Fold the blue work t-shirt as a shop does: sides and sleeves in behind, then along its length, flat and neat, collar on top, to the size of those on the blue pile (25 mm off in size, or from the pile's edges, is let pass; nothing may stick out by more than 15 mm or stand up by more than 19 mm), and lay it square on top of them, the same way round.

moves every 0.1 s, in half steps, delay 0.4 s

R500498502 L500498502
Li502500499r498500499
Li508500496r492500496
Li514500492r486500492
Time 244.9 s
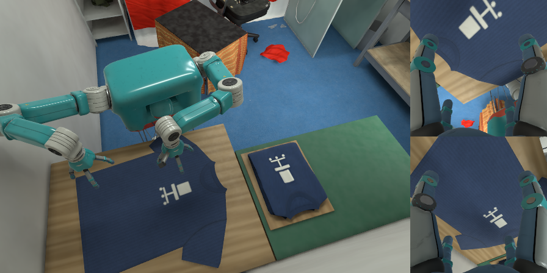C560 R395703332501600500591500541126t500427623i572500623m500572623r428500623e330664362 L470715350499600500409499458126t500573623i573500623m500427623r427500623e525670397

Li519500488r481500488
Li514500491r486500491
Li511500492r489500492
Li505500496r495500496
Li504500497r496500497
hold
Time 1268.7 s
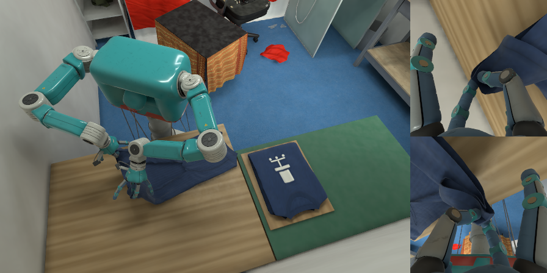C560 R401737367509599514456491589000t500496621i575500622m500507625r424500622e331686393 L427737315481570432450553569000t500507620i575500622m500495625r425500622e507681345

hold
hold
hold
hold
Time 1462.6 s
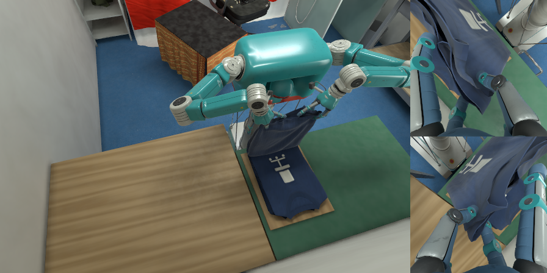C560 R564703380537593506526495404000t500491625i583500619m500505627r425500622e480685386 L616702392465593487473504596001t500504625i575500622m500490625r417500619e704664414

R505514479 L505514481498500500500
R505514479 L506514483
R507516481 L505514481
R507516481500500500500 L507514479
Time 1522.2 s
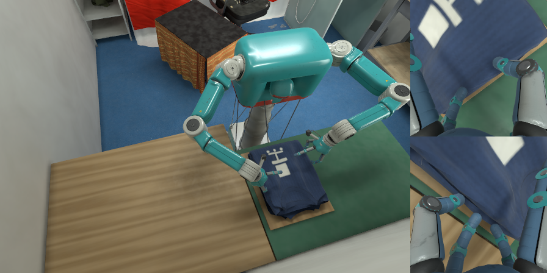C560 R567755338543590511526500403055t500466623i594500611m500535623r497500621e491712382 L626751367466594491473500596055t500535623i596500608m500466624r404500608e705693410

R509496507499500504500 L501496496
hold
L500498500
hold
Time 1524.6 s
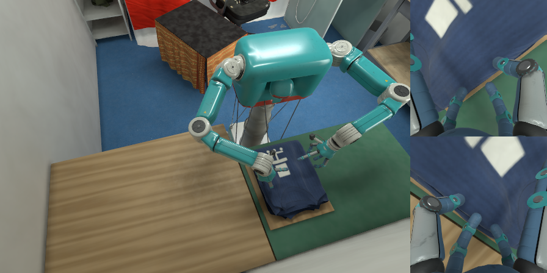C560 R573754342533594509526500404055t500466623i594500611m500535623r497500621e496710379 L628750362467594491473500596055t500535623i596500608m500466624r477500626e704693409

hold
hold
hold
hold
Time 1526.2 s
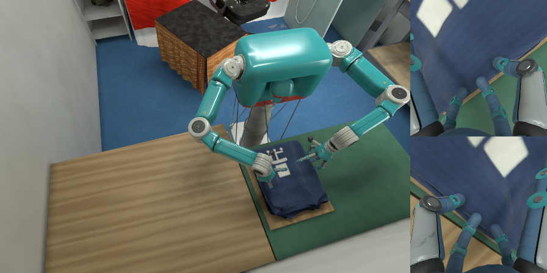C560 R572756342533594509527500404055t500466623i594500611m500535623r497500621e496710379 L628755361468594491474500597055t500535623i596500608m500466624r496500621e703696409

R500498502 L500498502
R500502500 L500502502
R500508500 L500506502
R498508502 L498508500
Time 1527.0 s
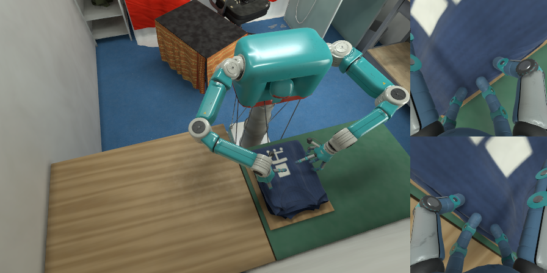C560 R572758342533594509527500404055t500466623i594500611m500535623r497500621e496712379 L628758361468594491474500597055t500535623i596500608m500466624r496500621e703696409

R500508502 L500508502
R500508502 L498508502
R500508502 L498508502
R500508502 L500508502500498502500
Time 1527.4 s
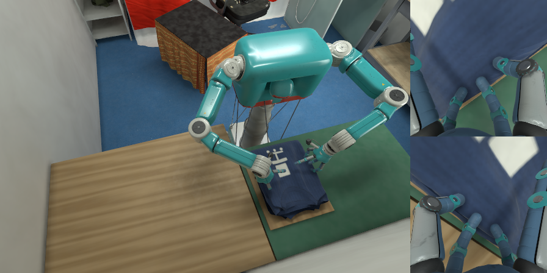C560 R572761342533594509527500404055t500466623i594500611m500535623r497500621e496712379 L628761361467594491474500597055t500535623i596500608m500466624r496500621e703698409

R500508502 L500508502
R500508502 L500508500
R498510500 L500510500
R498510500 L500512502
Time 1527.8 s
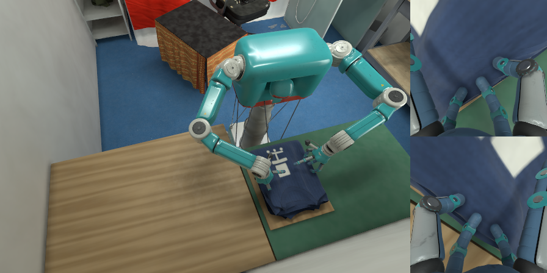C560 R572763342533594509527500404055t500466623i594500611m500535623r497500621e496713380 L628763361467594491474501597055t500535623i596500608m500466624r496500621e702699409

R500510502500502500500 L500512502m500499500
R500498500500500500500 L500496502
R498496500
hold
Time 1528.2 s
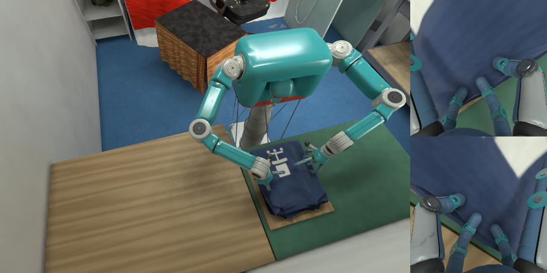C560 R572765342533594509527500404055t500466623i594500611m500535623r497500621e496714380 L628765361467594490473500596054t500534623i596500608m500467623r496500621e703701409

hold
hold
hold
hold
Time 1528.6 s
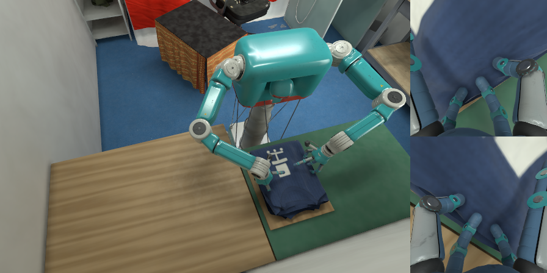C560 R572765342533594509527500404055t500466623i594500611m500534623r497500621e496714380 L628765361467594490473500596054t500534623i596500608m500466623r497500621e703701409

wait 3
R500494502500502500500 L500494502
R500486502 L500486502
R498474502 L498474502
R500464500 L498466500
R502466498 L500468498
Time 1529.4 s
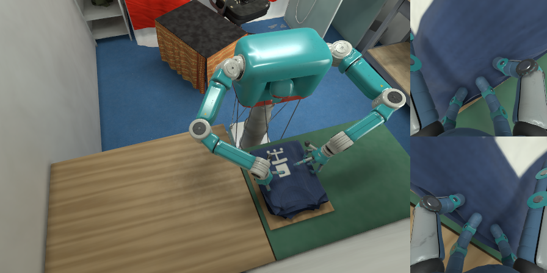C560 R572765342533594509527500404055t500466623i594500611m500534623r497500621e496714380 L628765361467594490473500596054t500534623i596500608m500466623r497500621e703701409

R503474493 L503476491
R505484481 L507484477
R506490483 L503490479
hold
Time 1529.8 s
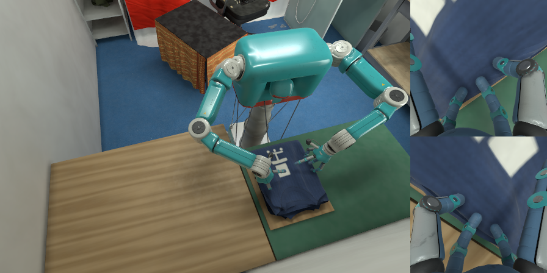C560 R573759342533594509526500404055t500466623i594500611m500535623r497500621e496712379 L628759361467594491473500596055t500535623i596500608m500466623r496500621e703698409

hold
R501494496 L501494494
R504492485 L504492483
R508492473 L508492471
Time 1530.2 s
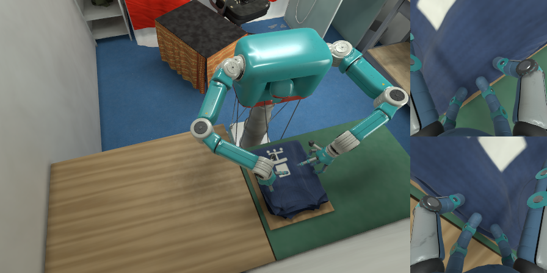C560 R573757339533594509526500404055t500466623i594500611m500535623r497500621e498711378 L629757357467594491473500596055t500535623i596500608m500466623r496500621e702697408

R511492464 L510492460
R512494460 L510494456
R510496460 L511496454
R510500460 L511500454
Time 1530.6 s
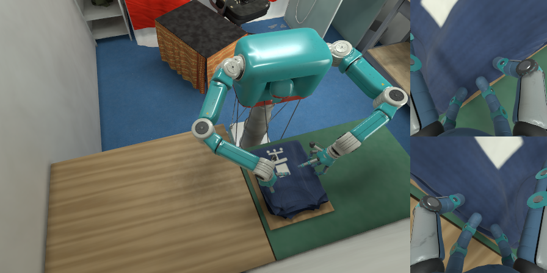C560 R574757337533594509526500404055t500466623i594500611m500535623r497500621e499710378 L630757355467594491473500596055t500535623i596500608m500466623r496500621e701697408

R510502462498500500500 L512502456
R508502471 L507502467
R505502481 L505502479
R503498491 L503500491
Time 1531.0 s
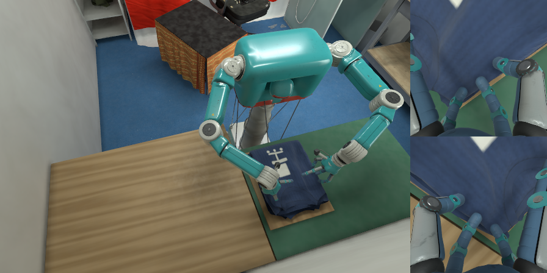C560 R577756328533594510526501404055t500466623i594500611m500535623r497500621e507709375 L632756344467594491473500596055t500535623i596500608m500466623r496500621e696698405

hold
hold
hold
R500500502 L500500502
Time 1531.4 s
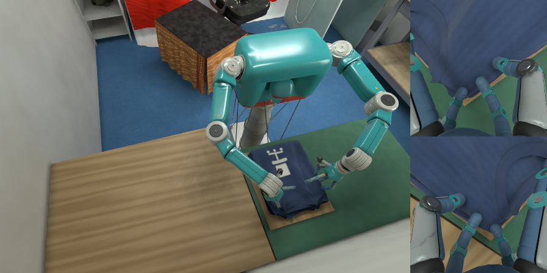C560 R578757322533594509526500404055t500466623i594500611m500535623r497500621e514708373 L634757338467594491473500596055t500535623i596500608m500466623r496500621e691699403

R500506502 L500504502
R500508502 L500508500500502500500
R498508500 L498508500
R498508500 L498508502
R500508502 L500508502
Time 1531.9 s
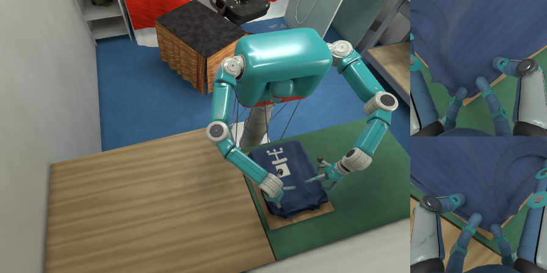C560 R578758322533594509526500404055t500466623i594500611m500535623r497500621e515708373 L634758338467594491473500596055t500535623i596500608m500466623r496500621e691700403

R500508502 L500508502
R498508502 L498506502
R498508502 L498508500
R500508502 L500508500
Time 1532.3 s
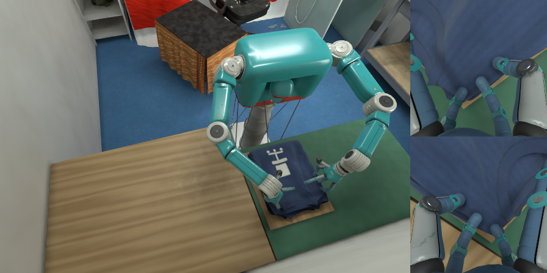C560 R578760321533594509526500404055t500466623i594500611m500535623r497500621e515710373 L634760338467594491474500597055t500535623i596500608m500466623r496500621e690701403

R500508500 L500508502
R500508500 L500508502
R500508502 L500508502
R498510502 L498508502
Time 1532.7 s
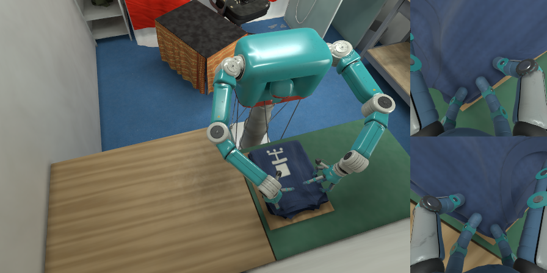C560 R578763322533594509526500404055t500466623i594500611m500535623r497500621e515711373 L634763337467594491474500597055t500535623i596500608m500466623r496500621e690702403

R498510502 L498508502500500498500
R500510502 L500510500
R500508500 L500510500
R500496500 L500496502
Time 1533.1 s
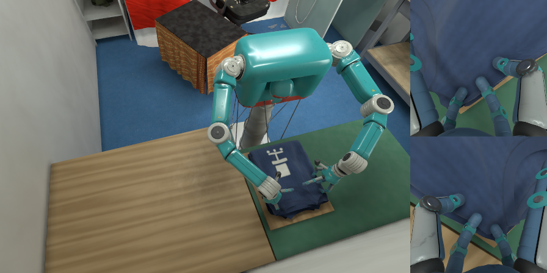C560 R578765321533594509526500404055t500466623i594500611m500535623r497500621e516712374 L634765338467594491474500597055t500535623i596500608m500466623r496500621e689704403

hold
hold
hold
hold
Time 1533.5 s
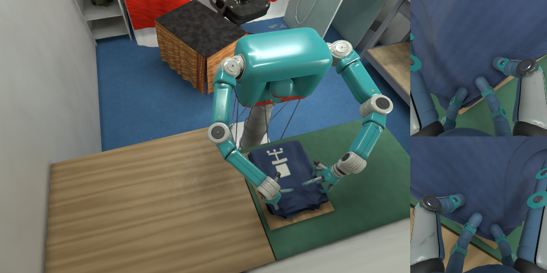C560 R578766321533594509526500404055t500466623i594500611m500535623r498500620e516713374 L634766338467594491474501596055t500535623i596500608m500466623r497500621e689704403

hold
hold
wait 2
R500496502 L500498500
R500488502 L500488502
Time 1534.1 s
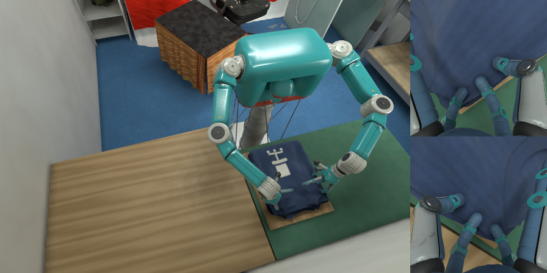C560 R578766321533594509526500404055t500466623i594500611m500535623r498500620e516712374 L634765338467594491474500597055t500535623i596500608m500466623r497500621e689704403

R500476502 L500478502
R500470502 L500470500
R500468502 L498468502
R498468502 L498470502
R498470502 L500472502
R500480500 L500482502
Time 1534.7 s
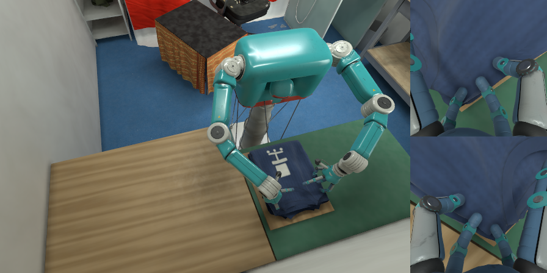C560 R578763321533594509526500404055t500466623i594500611m500535623r497500621e516712374 L634763338468594491474500597055t500535623i596500608m500466623r496500621e690703403

hold
R500498502
Li494500505
R498496502 Li483500512
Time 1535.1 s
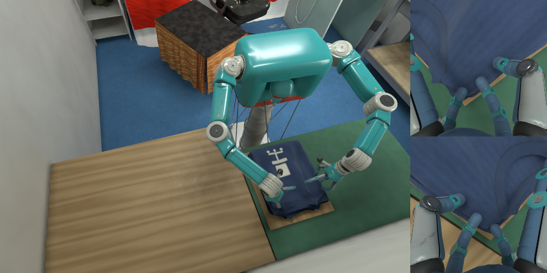C560 R578757321533594509526500404055t500466623i594500611m500535623r497500621e515709373 L634757338468594491474500597055t500535623i596500608m500466623r496500621e690700403

Li482500512
Li481500510
Li480500509
Li480500507
Li482500505
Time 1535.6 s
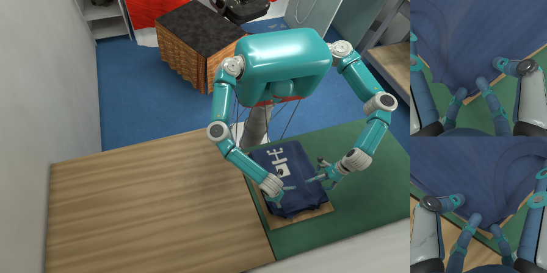C560 R578757321533594509526500404055t500466623i594500611m500535623r497500621e515708373 L634757338467594491474500597055t500535623i591500613m500466623r496500621e690700403

hold
Li491500501
Li493500500
Li494500499
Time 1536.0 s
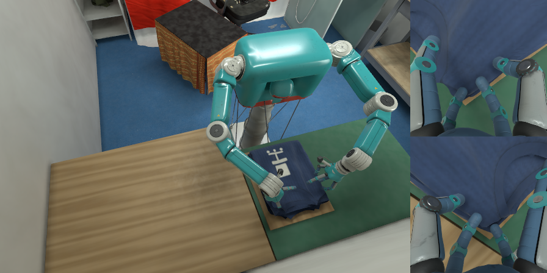C560 R578757321533594509526500404055t500466623i594500611m500535623r497500621e515708373 L634757338467594491474500597055t500535623i567500625m500466623r496500621e690700403

Li494500499
Li494500499
Ri499500500 Li494500498
Ri491500507 Li494500498
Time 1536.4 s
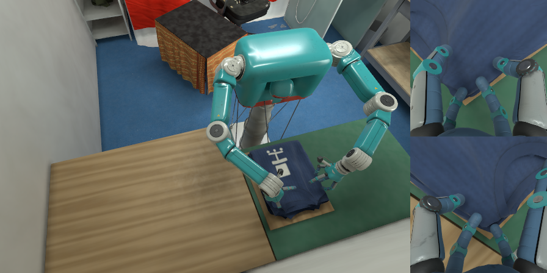C560 R578757321533594509526500404055t500466623i594500611m500535623r497500621e515708373 L634757338467594491474500597055t500535623i553500627m500466623r496500621e690700403

Ri492500506 Li494500498
Ri484500510 Li494500498
Ri485500508
Li498500499
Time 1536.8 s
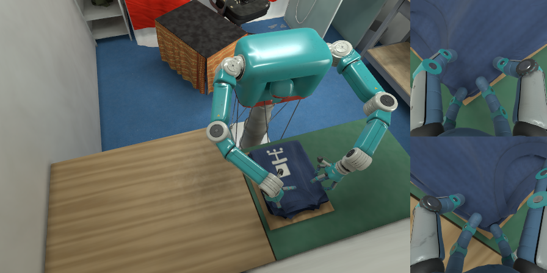C560 R578757321533594509526500404055t500466623i593500611m500535623r497500621e515708373 L634757338467594491474500597055t500535623i546500626m500466623r496500621e690700403

Ri496500502
Ri502500499
hold
Ri502500499
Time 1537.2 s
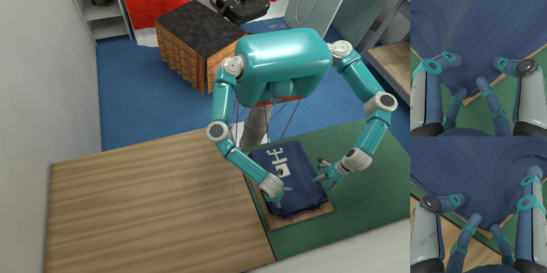C560 R578757321533594509526500404055t500466623i577500623m500535623r497500621e515708373 L634757338467594491474500597055t500535623i539500624m500466623r496500621e690700403

Ri502500499
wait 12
Ri508500496
Ri506500497
Ri503500499
hold
Ri501500500
Ri498500500
hold
Ri501500499
hold
